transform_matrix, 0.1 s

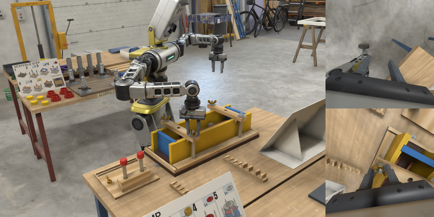R 406 -399 974, 2 0 -100, -98 -18 -2, 35. L 269 400 1031, 0 0 -100, 99 -15 0, 50. Base. Camera 857 -1526 1604, -43 81 -39, 89 45 -5
right matrix: 0.176 -0.984 0.021 0.406 -0.984 -0.176 0.003 -0.399 0.001 -0.021 -1.000 0.974; gripper: 0.035
left matrix: 0.149 0.989 0.002 0.269 0.989 -0.149 -0.001 0.400 -0.001 0.002 -1.000 1.031; gripper: 0.050
base: 0.000 0.000 0.000

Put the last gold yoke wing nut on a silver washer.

right matrix: 0.174 -0.985 0.016 0.406 -0.985 -0.174 0.009 -0.399 -0.006 -0.017 -1.000 0.975
left matrix: 0.149 0.989 0.002 0.269 0.989 -0.149 -0.001 0.399 -0.001 0.002 -1.000 1.031
